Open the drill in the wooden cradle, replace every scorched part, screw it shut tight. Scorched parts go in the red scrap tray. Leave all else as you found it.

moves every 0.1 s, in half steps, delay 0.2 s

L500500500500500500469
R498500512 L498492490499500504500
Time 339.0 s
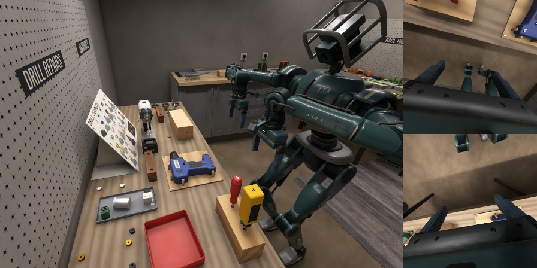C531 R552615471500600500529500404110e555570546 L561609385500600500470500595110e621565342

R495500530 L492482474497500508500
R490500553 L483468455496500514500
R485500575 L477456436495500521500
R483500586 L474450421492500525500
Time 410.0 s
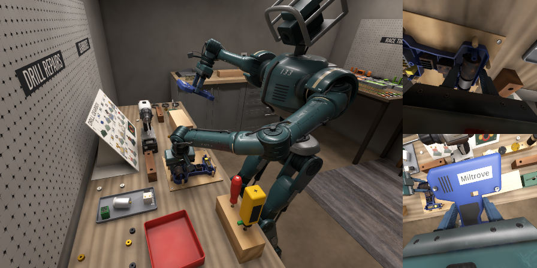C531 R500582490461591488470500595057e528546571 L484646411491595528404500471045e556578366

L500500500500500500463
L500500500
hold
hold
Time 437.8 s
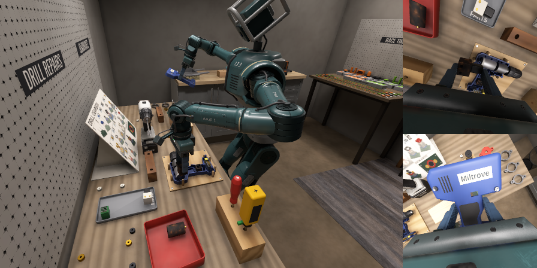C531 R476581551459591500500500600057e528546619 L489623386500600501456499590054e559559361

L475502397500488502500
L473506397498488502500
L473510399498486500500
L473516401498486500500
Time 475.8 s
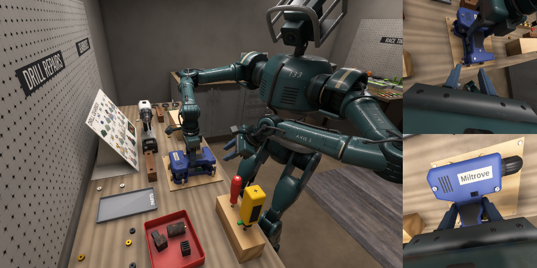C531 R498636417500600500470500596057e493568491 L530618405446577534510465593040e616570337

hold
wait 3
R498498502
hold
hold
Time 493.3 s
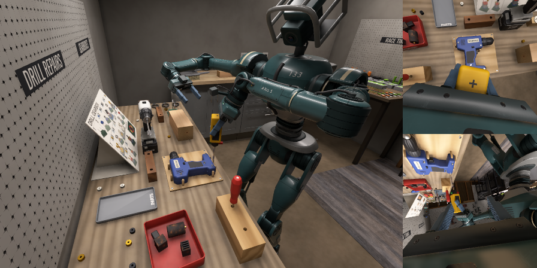C531 R499588473562550439570500571078e515560563 L516599415452588502505500600042e584551351

L500508500
L500510500
L498512500
L498516500e500502500
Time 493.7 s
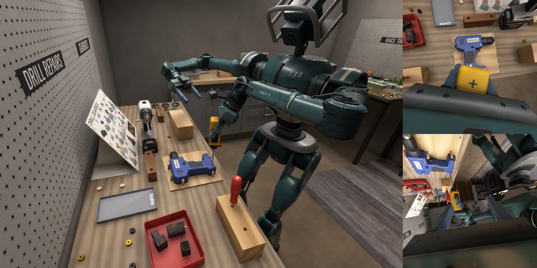C531 R499587473562550439570500571078e515560563 L516601415453588502505500600042e584552351

L498520500
L498522500
hold
hold
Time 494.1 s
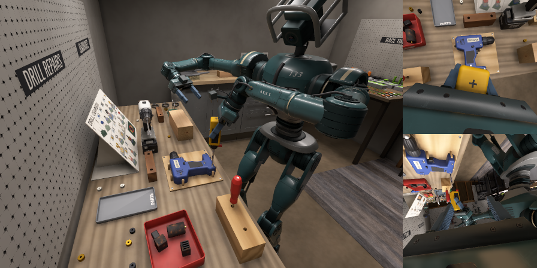C531 R499587473562550439570500571078e515560563 L516602415452588502505501600042e584551351

hold
hold
hold
hold
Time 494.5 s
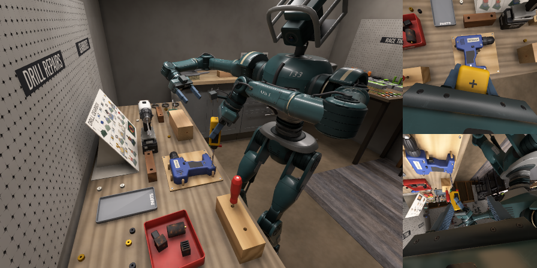C531 R499588473562550439570500571078e515560563 L516602415452588502505501600042e584551351

hold
hold
L498520498
hold
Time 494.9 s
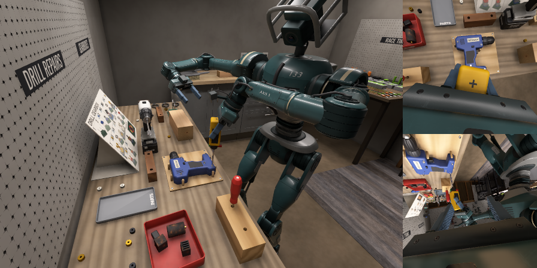C531 R499587473562550439570500571078e515560563 L516602415452588502505501600042e584551351

L498520500
hold
L498520500
hold
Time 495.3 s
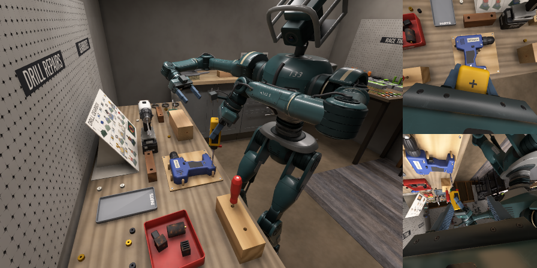C531 R499587473562550439570500571078e515560563 L516602415452588502505501600042e584552351

hold
L498520500
hold
L498520500
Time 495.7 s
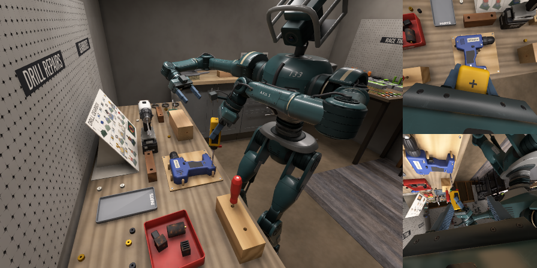C531 R499587473562550439570500571078e515560563 L516602415452588502505501600042e584552351

hold
L498520500
hold
L498520498
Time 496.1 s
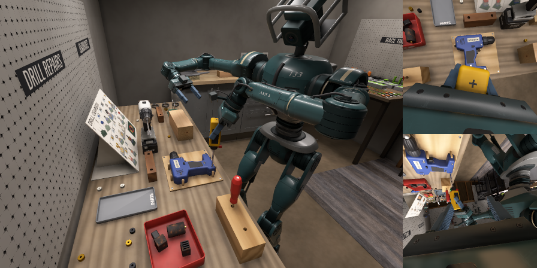C531 R499587473562550439570500571078e515560563 L516603415452588502505501600042e584552351

hold
hold
L498518500
hold
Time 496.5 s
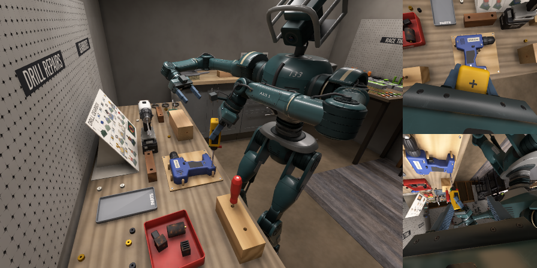C531 R499587473562550439570500571078e515560563 L516603415452588502504500600042e584552351

hold
hold
hold
hold
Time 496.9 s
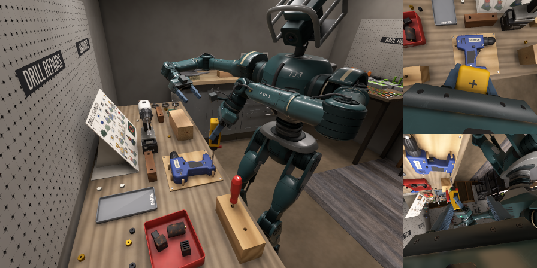C531 R499587473562550439570500571078e515560563 L516603414452588502503500600042e584552351

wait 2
L498508500
L498500500500502500500
L498498500500494500500
L500498498500486500500
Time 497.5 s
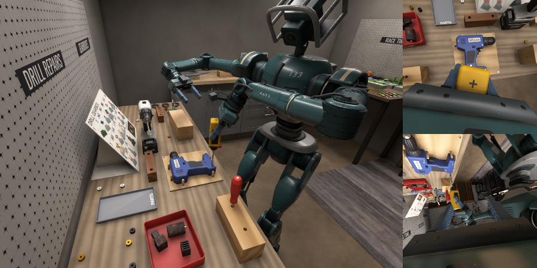C531 R499588473562550439570500571078e515560563 L516603414452588502504500600042e584552351

L500496498500482502500
L500496498500482502500
L500490500500488500500
L500486500
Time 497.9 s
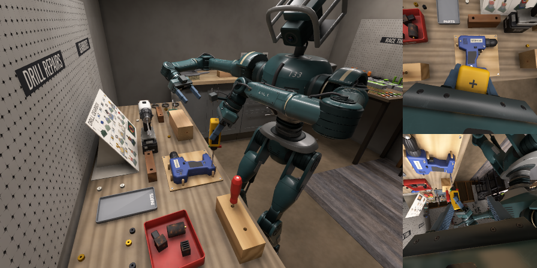C531 R499587473562550439570500571078e515560563 L516603414452588497493500600042e582552353

L500480500
L500476500
L491484505500504500500
L482494511498510500500
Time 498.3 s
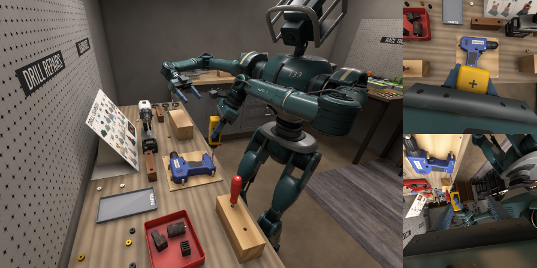C531 R499587473562550439570500571078e515560563 L516599414452588495490500599042e582550353

L473500518500514500500
L468500521500518500500
L473498518500516502500e488496512
L482498513500512502500
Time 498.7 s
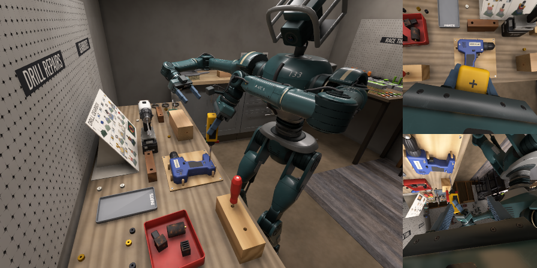C531 R499588473562550439570500571078e515560563 L511598417452588499498500600042e579550356

L491498507
hold
hold
hold
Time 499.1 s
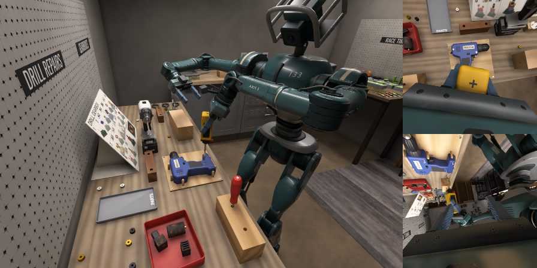C531 R499588473562550439570500571078e515560563 L508598419452588502505501600042e578550357

hold
hold
hold
L502500498
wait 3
L500502502
L500508502502500498500
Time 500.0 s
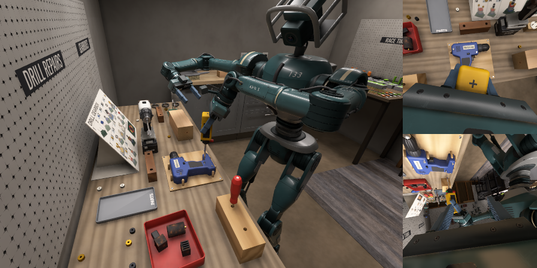C531 R499588473562550439570500571078e515560563 L508599419452588502505501600042e578550357

L500512502
L500512500
L500512500
L502512500
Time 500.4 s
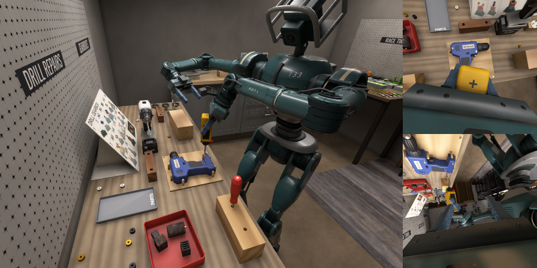C531 R499588473562550439570500571078e515560563 L508601419452588503505500600042e578551357

L502512502
L500518500
hold
hold
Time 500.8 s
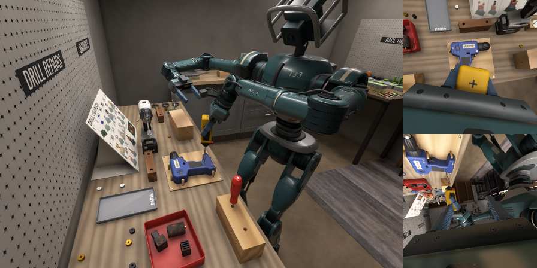C531 R499587473562550439570500571078e515560563 L508602419452588502505500600042e578552357

hold
L500518500
hold
L500520500
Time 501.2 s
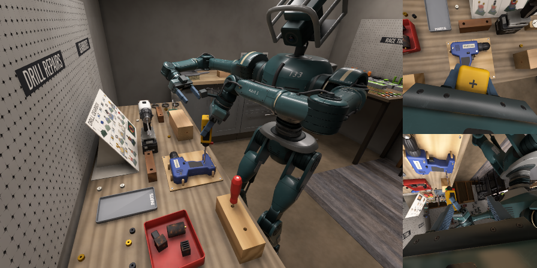C531 R499588473562550439570500571078e515560563 L508602419452588502505500600042e578552357

hold
hold
hold
hold
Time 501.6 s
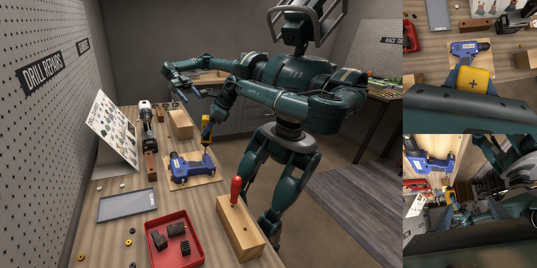C531 R499588473562550439570500571078e515560563 L508602419452588502505500600042e578552357

hold
hold
hold
L500520500
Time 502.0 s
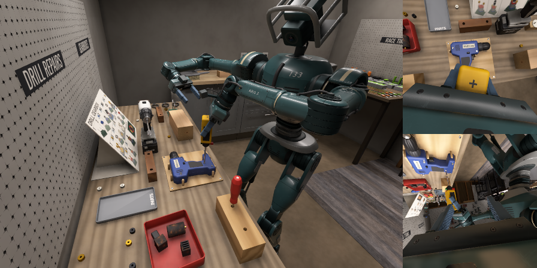C531 R499587473562550439570500571078e515560563 L508602419452588502505500600042e578552357

hold
hold
hold
hold
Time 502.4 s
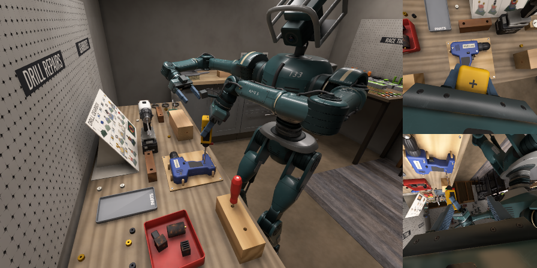C531 R499587473562550439570500571078e515560563 L508602419452588502505500600042e578552357

hold
hold
hold
L500520500
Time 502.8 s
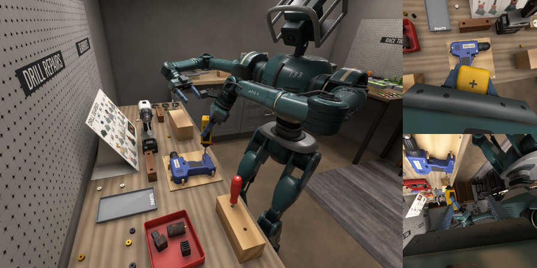C531 R499587473562550439570500571078e515560563 L508602419452588502505500600042e578552357

hold
hold
hold
hold
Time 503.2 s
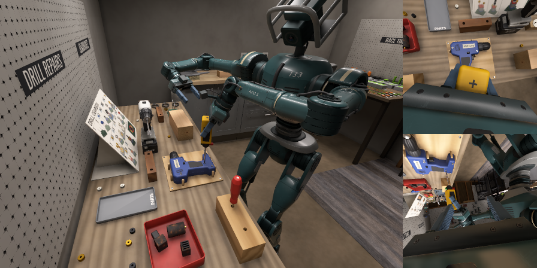C531 R499587473562550439570500571078e515560563 L508603419452588502505500600042e578553357

hold
hold
hold
L500516502
